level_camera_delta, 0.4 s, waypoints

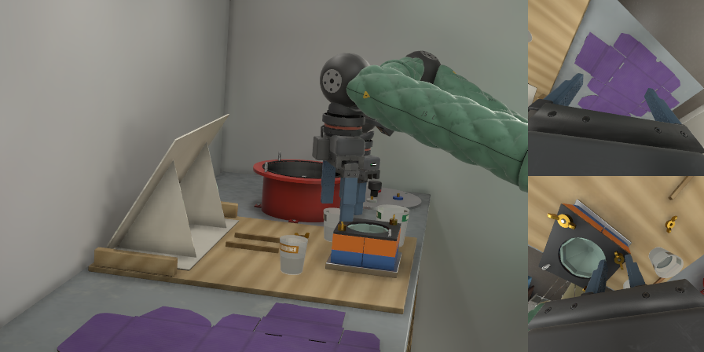R 222 454 1879, 1 100 0, -61 0 79, 32. L 144 342 1427, 0 100 0, 19 0 -98, 110. Base. Camera 576, 1 21 98, 100 -7 0

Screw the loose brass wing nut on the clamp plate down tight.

R529500501500477500500
